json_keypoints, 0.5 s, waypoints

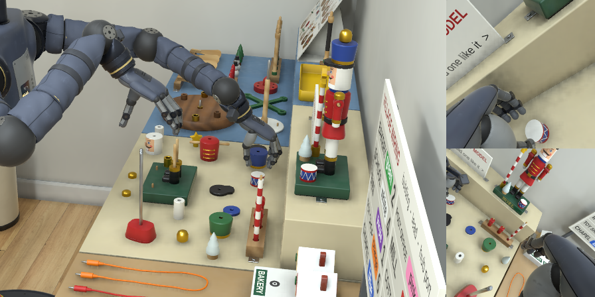R 467 -235 299, 0 0 -100, 100 0 0, 96, tips 15 -12 123, 21 106 124, 4 106 125, -13 107 122, -28 104 102. L 724 89 66, -1 0 -100, -100 -4 1, 40, tips 15 -19 125, 21 -74 126, 4 -74 126, -12 -75 122, -28 -76 109. Base. Camera 668 -1728 953, -2 90 -42, 100 5 5
{"right": {"points": [466.8, -234.5, 418.8, 408.7, -234.5, 298.8, 524.7, -234.6, 298.7], "thumb": [14.9, -12.0, 123.1], "index": [21.1, 105.6, 124.2], "middle": [3.9, 106.3, 125.3], "ring": [-12.5, 106.7, 121.6], "little": [-28.1, 104.4, 102.2]}, "left": {"points": [725.0, 88.4, 186.4, 693.6, 87.3, 66.7, 753.7, 89.8, 66.1], "thumb": [15.1, -18.8, 124.6], "index": [21.4, -73.7, 125.7], "middle": [3.7, -74.1, 125.5], "ring": [-12.4, -75.2, 121.8], "little": [-27.5, -76.3, 109.5]}, "base": [0.0, 0.0, 0.000]}

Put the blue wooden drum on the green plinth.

{"right": {"points": [466.4, -234.1, 419.0, 408.3, -234.1, 299.0, 524.3, -234.1, 299.0]}, "left": {"points": [724.9, 87.3, 184.7, 693.3, 86.1, 64.9, 755.7, 88.8, 64.6], "thumb": [15.1, -15.8, 125.6], "index": [20.4, -78.7, 126.7], "middle": [3.7, -70.1, 123.5], "ring": [-12.4, -74.2, 120.8], "little": [-27.5, -76.5, 109.5]}}
